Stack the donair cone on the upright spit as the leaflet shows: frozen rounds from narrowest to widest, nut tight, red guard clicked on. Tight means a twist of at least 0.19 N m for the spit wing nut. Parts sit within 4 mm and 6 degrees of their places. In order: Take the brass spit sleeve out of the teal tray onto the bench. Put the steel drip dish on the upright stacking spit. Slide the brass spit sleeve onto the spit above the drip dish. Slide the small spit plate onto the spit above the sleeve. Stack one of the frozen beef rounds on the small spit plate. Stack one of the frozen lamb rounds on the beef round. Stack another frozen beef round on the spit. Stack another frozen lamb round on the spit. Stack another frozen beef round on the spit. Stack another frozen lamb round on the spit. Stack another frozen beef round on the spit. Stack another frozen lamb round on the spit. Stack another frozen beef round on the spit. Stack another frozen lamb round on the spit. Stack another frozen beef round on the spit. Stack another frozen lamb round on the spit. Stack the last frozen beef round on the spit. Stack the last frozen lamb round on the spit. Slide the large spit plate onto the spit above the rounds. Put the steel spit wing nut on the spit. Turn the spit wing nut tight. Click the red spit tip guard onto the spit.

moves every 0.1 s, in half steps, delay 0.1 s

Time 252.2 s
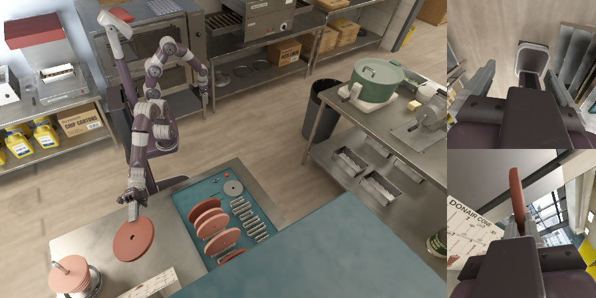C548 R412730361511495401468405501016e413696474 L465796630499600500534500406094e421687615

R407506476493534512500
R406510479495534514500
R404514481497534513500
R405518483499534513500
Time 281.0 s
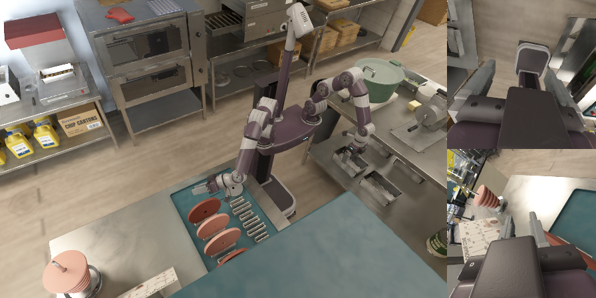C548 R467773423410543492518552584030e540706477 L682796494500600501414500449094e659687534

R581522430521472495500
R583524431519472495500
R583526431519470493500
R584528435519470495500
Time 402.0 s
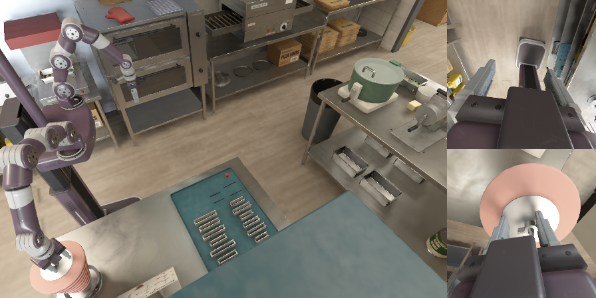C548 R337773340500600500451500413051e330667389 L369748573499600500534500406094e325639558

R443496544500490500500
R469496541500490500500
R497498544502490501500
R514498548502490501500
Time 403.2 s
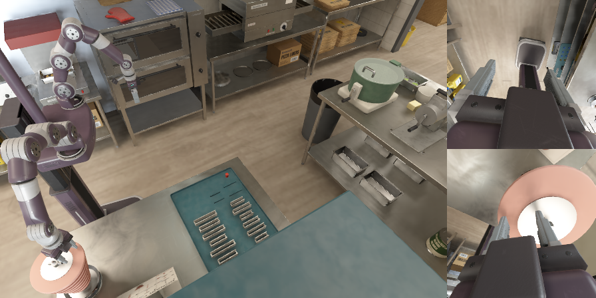C548 R344773346499600501474500403051e335664391 L369748573499600500534500406094e325638558

R475498465498490500500
R463498478498490500500
R439498497498490499500
R421498512498488500500
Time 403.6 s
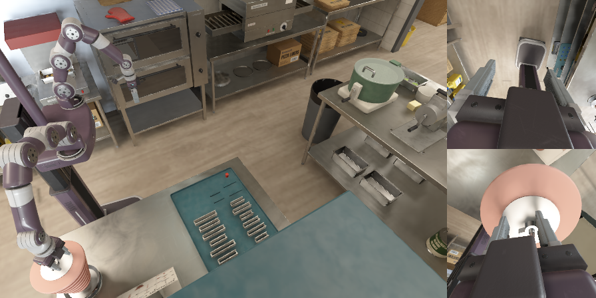C548 R336773341500600500482500402051e330666389 L369748573499600500534500406094e325639558

R433498521500488500500
R466498521500488500500
R512498497500480500500
R544498470500470500500
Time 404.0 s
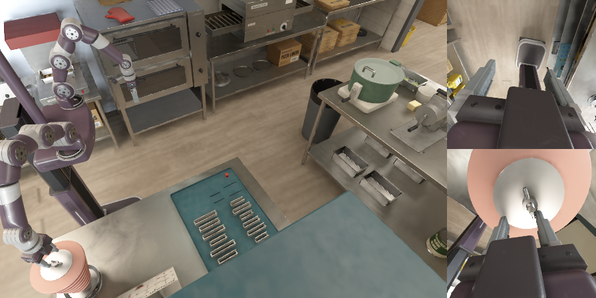C548 R328773344500600500491500400052e325664390 L368747573499600500534500406094e325639558

R539500474500478502500
R516500492
hold
hold
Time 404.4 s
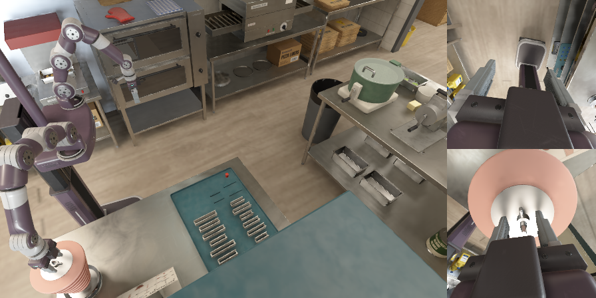C548 R334773339499600500503500400051e329667388 L369748573499600500534500406094e325639558

hold
R499498502500500498460
R500500500500500500460
R500500500500500500460
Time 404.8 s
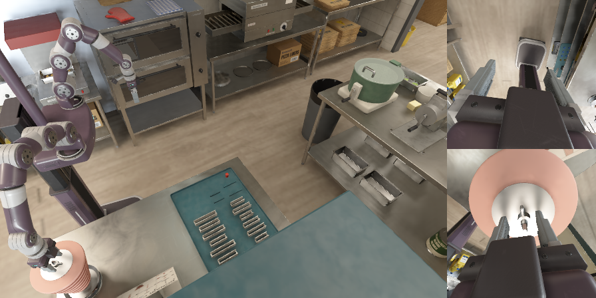C548 R334773340500600500503500400051e329667388 L368748573499600500534500406094e325639558

hold
hold
R499496502500500500460
R499498511502500500479
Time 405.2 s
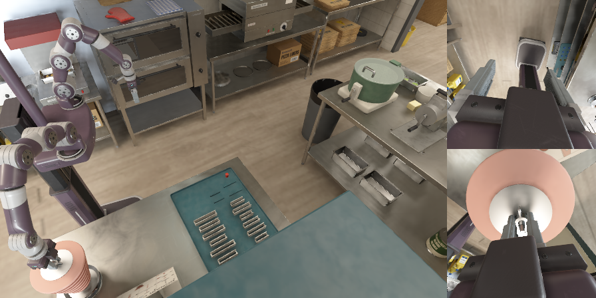C548 R334773339500600500503500400021e329667388 L368747572499600500534500406094e325639558

hold
R498498509502508501500
R498498509502546501500
R498498509500586502500
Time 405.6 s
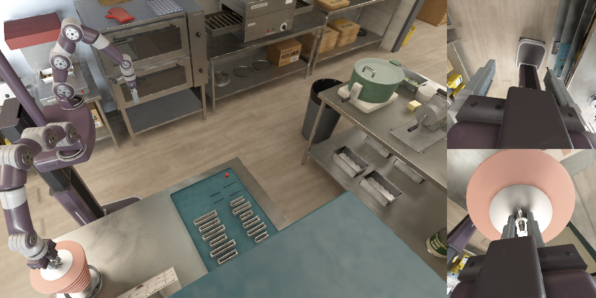C548 R334773339500600499496499400021e329667388 L368748573499600500534500406094e325639558

R498498509500604502500
R498498509500600502500
R498498509500564502500
R498498509500526500500
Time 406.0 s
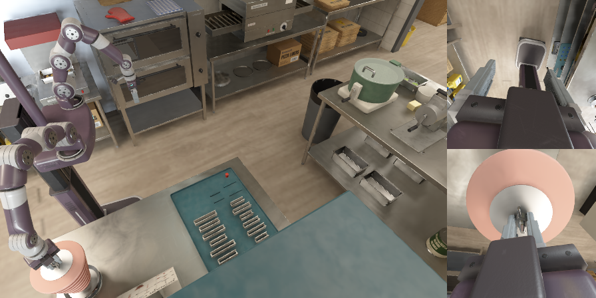C548 R334773339499600500432499427022e329667388 L368748573499600500534500406094e325639558

hold
hold
R498498507502504501518
hold
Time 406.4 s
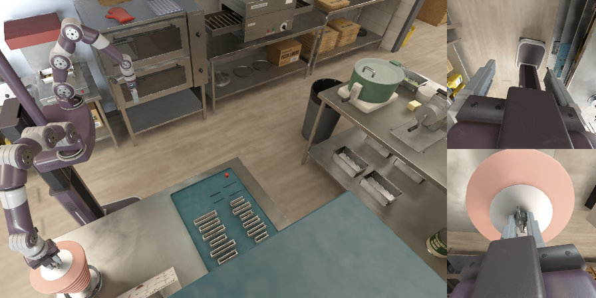C548 R334773339499600500430499429027e329667388 L368748573499600500534500406094e325639558

hold
hold
R500494502
R500476500
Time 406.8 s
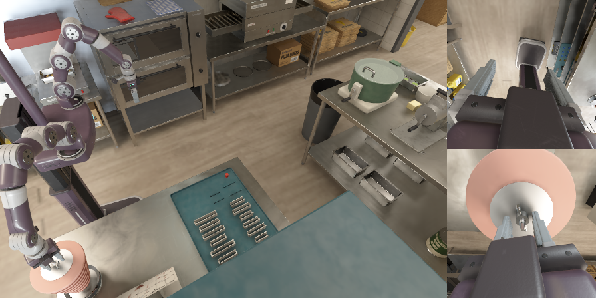C548 R334773340499600500429499430040e329667388 L368748573499600500534500406094e325639558

R498456500
R499444502
R499442502
R499448502
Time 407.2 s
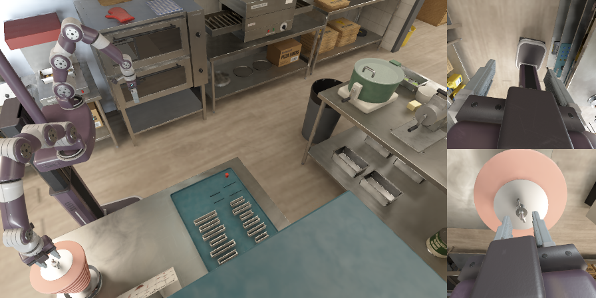C548 R334762339499600500429499430040e329661392 L368748573499600500534500406094e325639558

R499460502
R500478500
hold
R499498502
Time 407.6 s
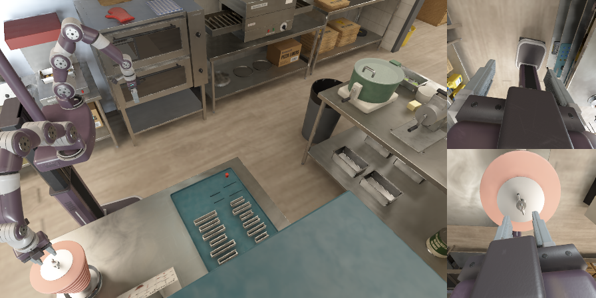C548 R334757339499600500429499430040e328658394 L368748573499600500534500406094e325639558

hold
hold
B507501500
B518503500
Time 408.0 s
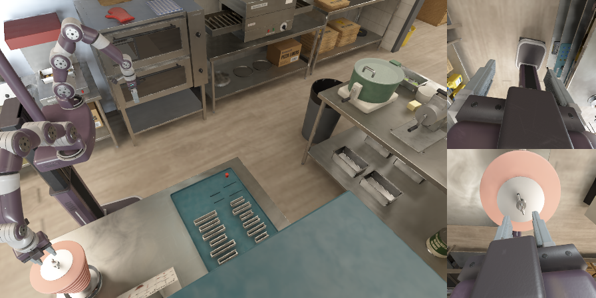C548 R334757340499600500429500430040e329658395 L369747573499600500534500406094e326639558

B530505500
B541506500
B551507500
B557509500
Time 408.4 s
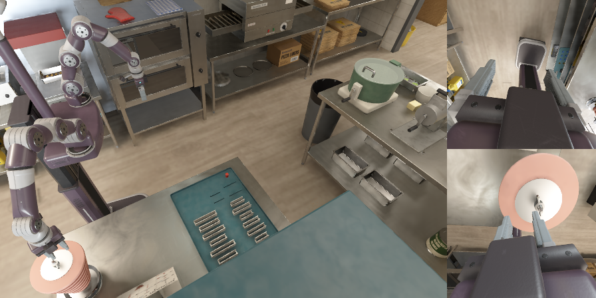C548 R350757348499600500429500430040e345658403 L384748581499600500534500406094e342639567

B561510500
B561509500
B559509500
B555508500
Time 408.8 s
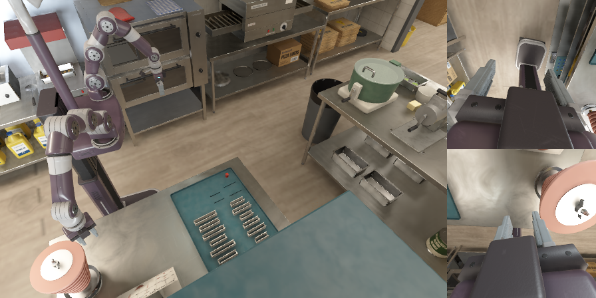C548 R371756360499600500429499430040e362658412 L406748593499600500534500406094e359638576

B548507500
B539506500
B527504500
R489498499500500498500 B514502500
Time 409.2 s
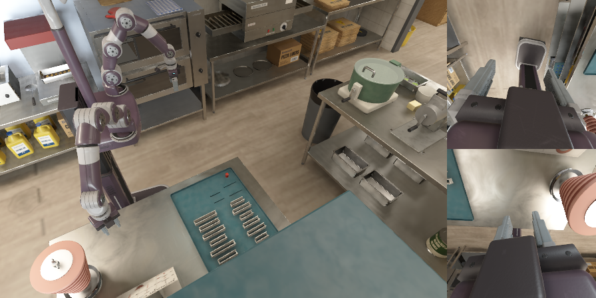C548 R389757369498600500429499429040e381659423 L424748603499600500534500406094e378638586

hold
hold
hold
hold
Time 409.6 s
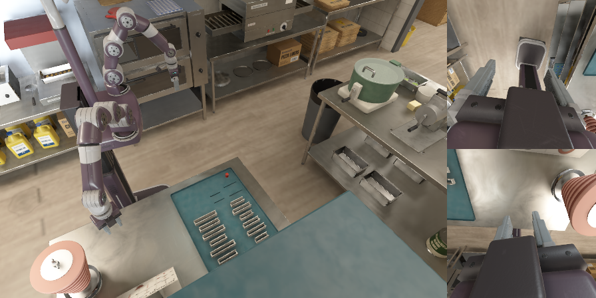C548 R389757369500600500429500430040e384659424 L424747603499600500534500406094e380638588

hold
hold
hold
hold
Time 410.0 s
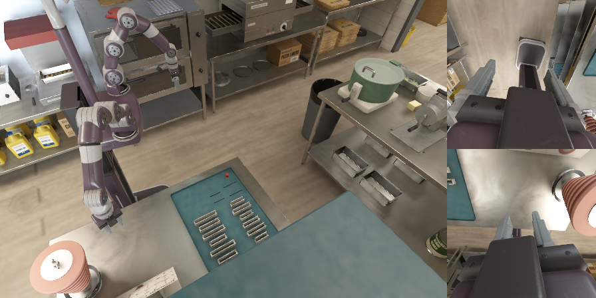C548 R390757370499600500429499429040e384658425 L425748603499600500534500406094e381639588

hold
R529512517500496500494
R563528537500494500500
R580534547500492498500
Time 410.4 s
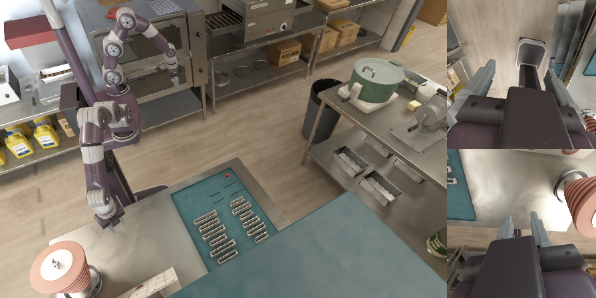C548 R396760373499600500431499428034e388658425 L424747603499600500534500406094e381638588

R586538552500490498500
R584538555498488499500
R583538557498488499500
R581536558497488497500
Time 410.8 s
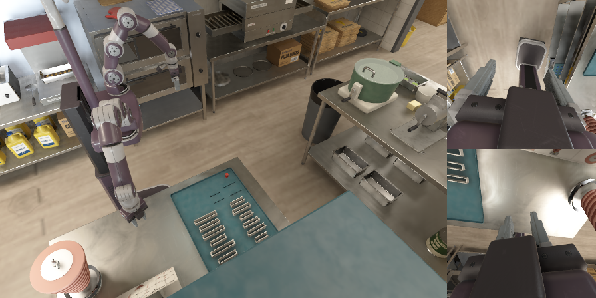C548 R415769385499600499437499422034e399660428 L425748603499600500534500406094e381638588

R579538560497488497500
R579538564497488497500
R577536565497486495500
R575536567499486494500
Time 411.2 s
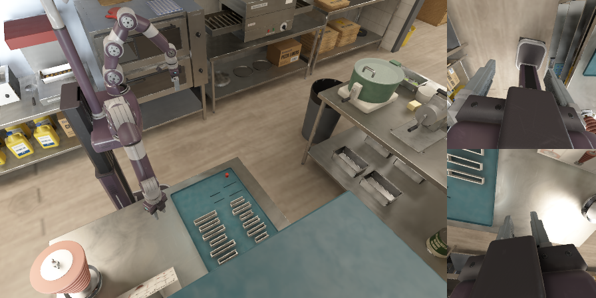C548 R430777396501600497443498418034e409662431 L424748603499600500534500406094e381638588

R573536568497486495500
R572538570496486493500
R570538573496484493500
R569536575496484491500
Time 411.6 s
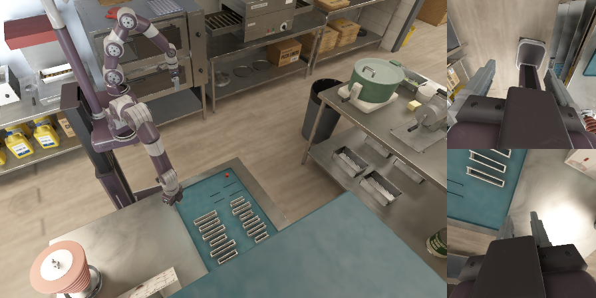C548 R448786413505600494454497411034e424667439 L425748603499600500534500406094e381638588

R567536576498484490500
R566536578498486490500
R564536581497486488500
R562536581497484488500
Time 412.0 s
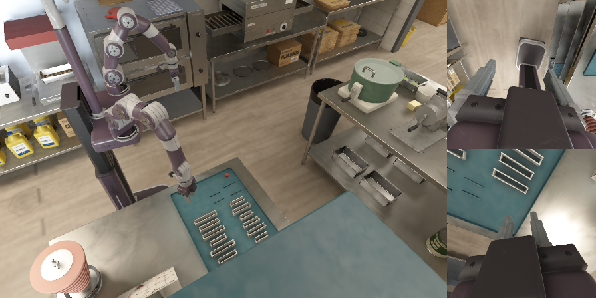C548 R463795430512599492464497407034e435674448 L425748603499600500534500406094e381638588

R562536581497484488500
R561536585497486486500e516546570 Le500498500
R560534588496486485500e495554578 Le502498500
R556532591498486484500e483558579 Le502498501
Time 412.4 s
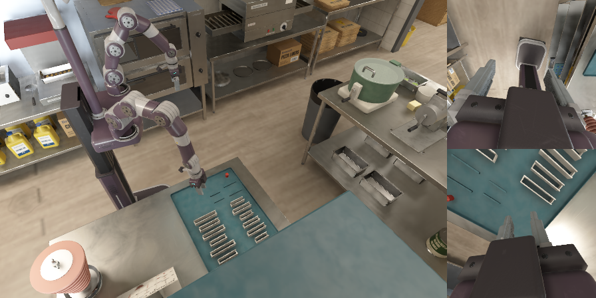C548 R474803446520598491473497404034e441680458 L425748603499600500534500406094e381638588

R557532593500486484500e478560574 Le502498501
R555532593499486482500e473566571 Le502498501
R551534594501486481500e469568566 Le502498501
R549534595501486481500e471568563 Le504500501
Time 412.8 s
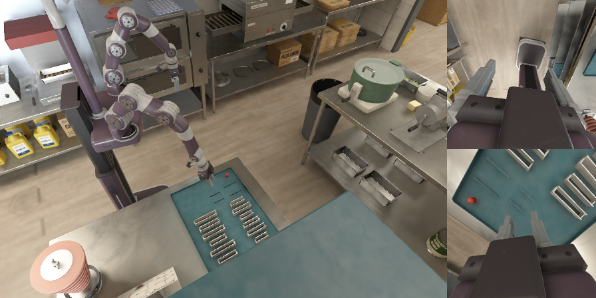C548 R487812468534594494484499401034e437696476 L425748603499600500534500406094e381638588

R548534597499486480500
R546534598498488478500
R542534599500488477500
R537536596500486475500
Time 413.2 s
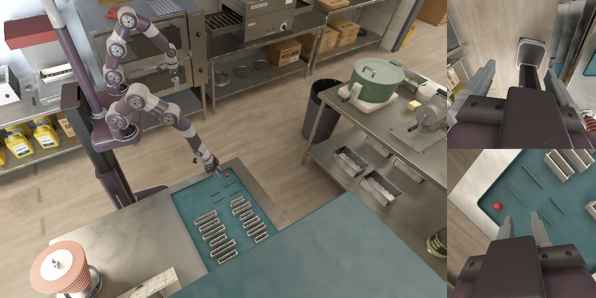C548 R497820488548588496494499400034e437709489 L425748603499600500534500406094e381638588

R533540587500488477500
R527546555502492485500
R521548524502496491500
R512530505e475556498 Le498506499
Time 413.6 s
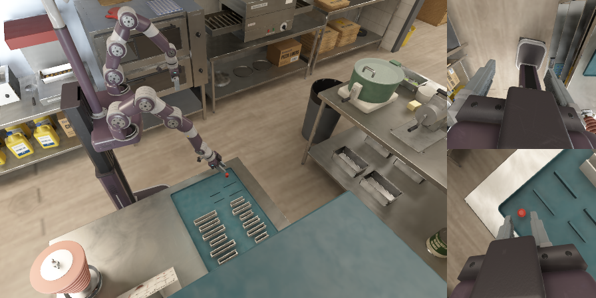C548 R503829501557582499499500400034e437719496 L424748604499600500534500406094e381638588

R502508500
hold
hold
R508518500
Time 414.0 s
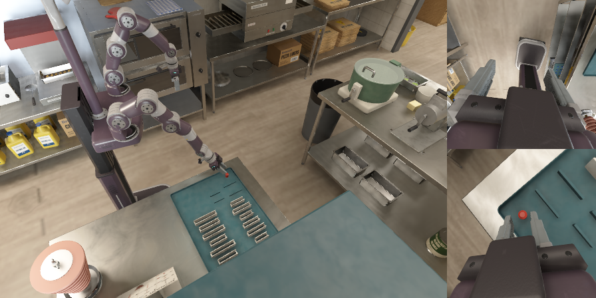C548 R504832501558582500500500400034e434726496 L424748603499600500534500406094e381638588

R516536500
R512538499
R510532499500500500500
R508532500
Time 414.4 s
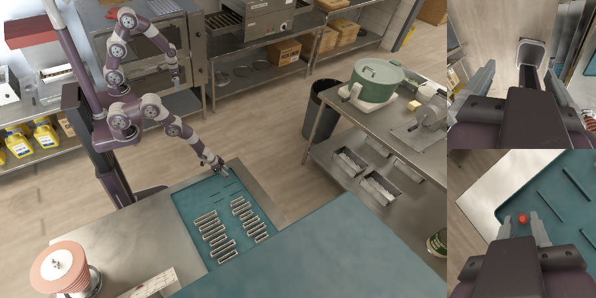C548 R507840501558582500500500400034e436735496 L425748603499600500534500406094e381638588

R506530499
R502518500
hold
hold
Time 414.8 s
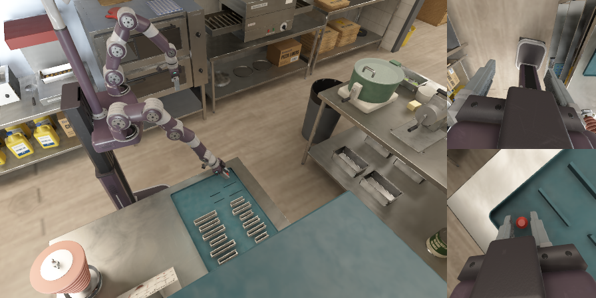C548 R508844501557582500500500400034e437740496 L425748603499600500534500406094e381638588

hold
hold
R498498499500500500466
hold
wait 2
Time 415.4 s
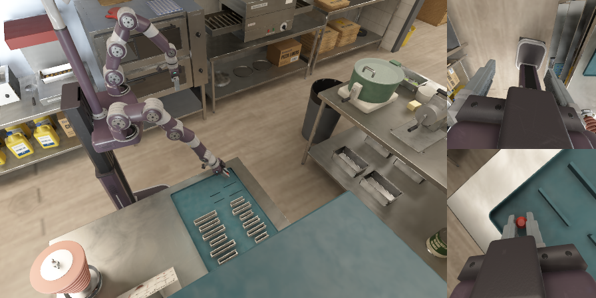C548 R508844501557582500500500400020e437740495 L425748603499600500534500406094e381638588

R498478500
R500442498
R495426487500502502500
R487436466501508506500
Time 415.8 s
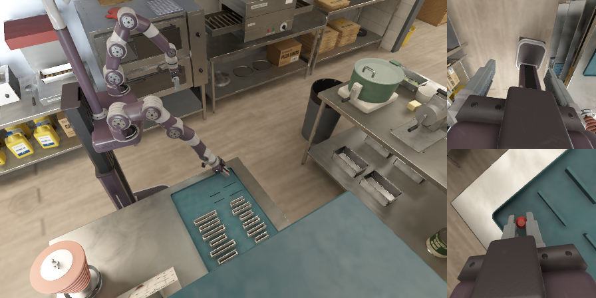C548 R508839501558582500500500400020e437734495 L425748603499600500534500406094e381638588

R479450441502514508500
R471460421504518509500
R464464408505522511500
R461464403506524509500
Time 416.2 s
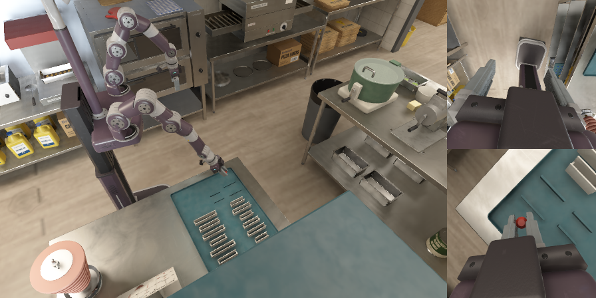C548 R504826487553585496489503401020e435718487 L425748603499600500534500406094e381638588

R456462402506526509500
R452462403506526509500
R448464404504526509500
R446466404504528509500
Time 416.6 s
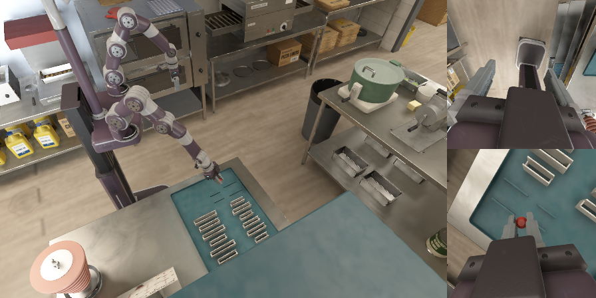C548 R495818466546588492471507405020e428710477 L425748603499600500534500406094e381638588

R443466405505528511500
R441466406503528512500
R439466406503528512500
R435466409502530510500
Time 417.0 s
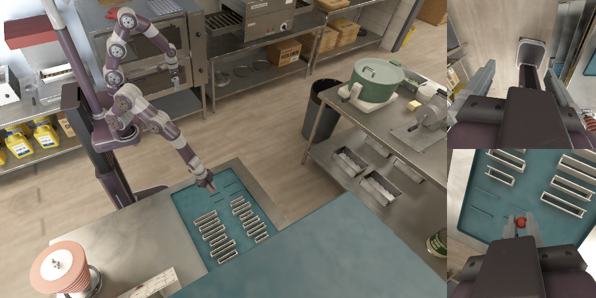C548 R484811446538592486452507413020e427699466 L425748603499600500534500406094e381638588

R433464410502530510500
R430464413504530507500
R429466415504530507500
R427468418503528505500
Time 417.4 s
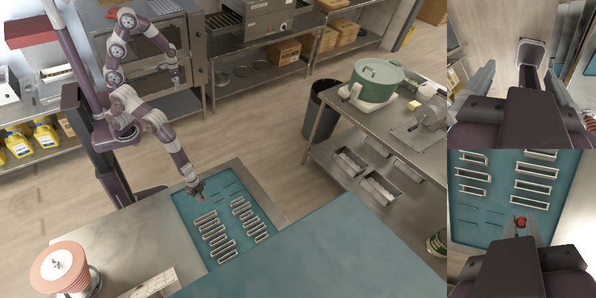C548 R470803427529594482433507426020e426687454 L425748603499600500534500406094e381638588

R423468419503528505500
R422466421501530504500
R420466423501530504500
R418466424501530504500
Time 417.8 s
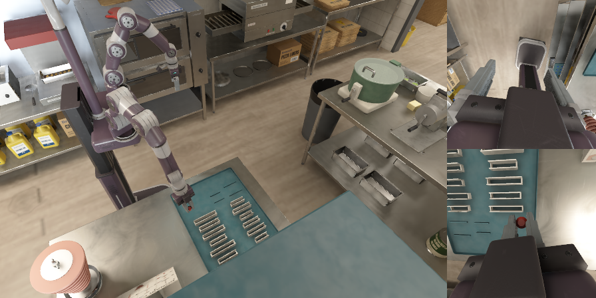C548 R457797411523595479421506439020e421681445 L425748603499600500534500406094e381638588

R417468426500530502500
R416468429500530500500
R414468431500528500500e461466446 Le500502500
R416470437498526500500e465466445 Le500502500
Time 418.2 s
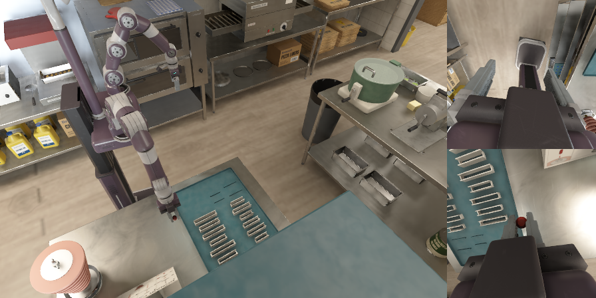C548 R439789393517595476408506461020e412671431 L425748603499600500534500406094e381639588

R419472442498524500500e461472454 Le500502500
R427476451498522499500e459480469 Le500502500
R431478456498522499500e458488482 Le500502500
R426474455498522500500e452488490
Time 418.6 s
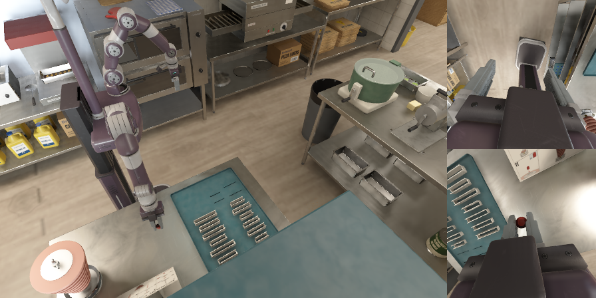C548 R426783381513595473403506475020e406667425 L425748603499600500534500406094e381639588

R415470452498524500500e448490491
R407466445496526501500e444490492 Le502498501
R405464442496526499500e444492492
R405464444496524499500e445494494
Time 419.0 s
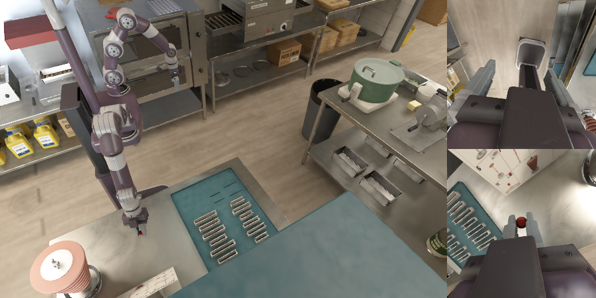C548 R409777370508595469401506492020e395664423 L424747603499600500534500406094e380639588

R404466446494524501500e448494497
R402464449492524502500e450494498
R401462453490524502500e452494500
R400464456491524504500e456498499
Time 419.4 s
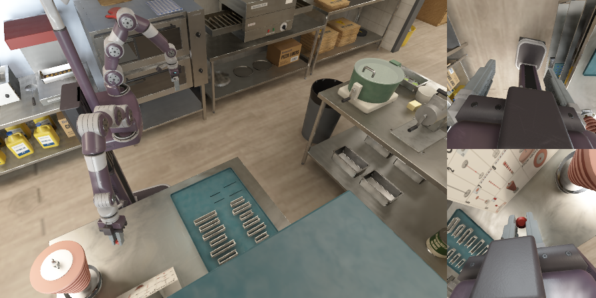C548 R389770358503593464401507510020e383663422 L424748603499600500534500406094e380639588

R400462456489524507500e459498500
R399462460490522509500e463500499
R397462462488522509500
R395462463488524509500
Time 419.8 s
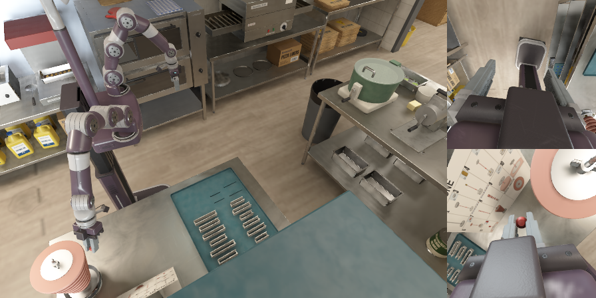C548 R365762347492590458404504528020e372662422 L424748603499600500534500406094e380639588

R395460467488524509500
R395460469487524512500
R396464473487522512500
R416486480488518509500
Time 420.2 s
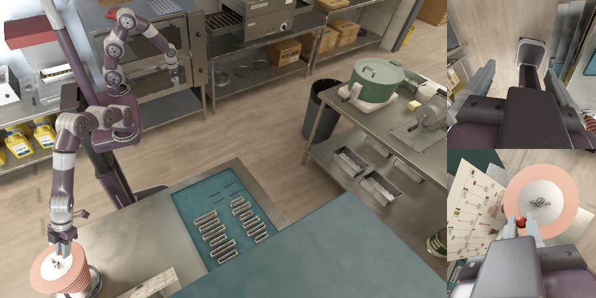C548 R342754340478585453410501544020e364664421 L424748603499600500534500406094e380639588

R454522491493510506500
R483534498
R498518499
hold
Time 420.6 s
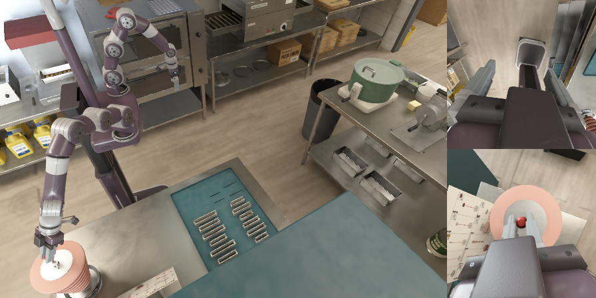C548 R333758338472582451413500550020e362669419 L424747603499600500534500406094e380639588

hold
hold
hold
hold
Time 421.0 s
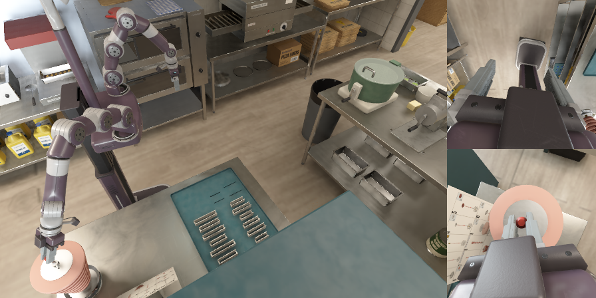C548 R333758338472582451413500550020e362668419 L424748603499600500534500406094e380639588

R503498503
hold
R501498504
hold
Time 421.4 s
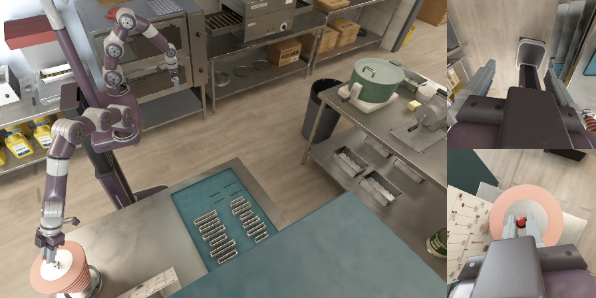C548 R333758338472582451413500550020e362668419 L424748603499600500534500406094e380639588

hold
R499510502
R497522503
R499526502
R500524502
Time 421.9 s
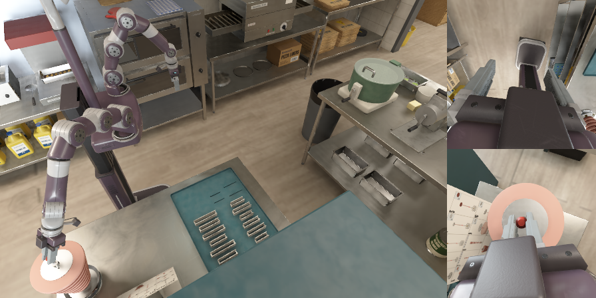C548 R333761338472582451413500550020e362671418 L424748603499600500534500406094e380639588

R500520502500500500500
R501516504
R501514504
R501516504
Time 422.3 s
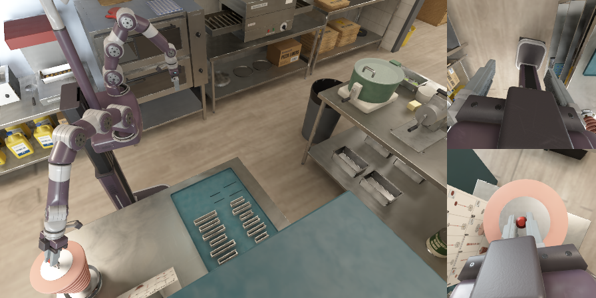C548 R333765338471582451413500550020e361673417 L424748603499600500534500406094e380639588

hold
R501516504
hold
hold
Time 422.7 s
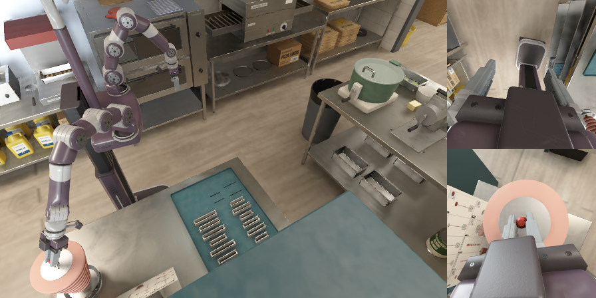C548 R333765338471582450413500550020e361674417 L424748604499600500534500406094e381639588

R501508504
R501502504
R501496504
R501490504
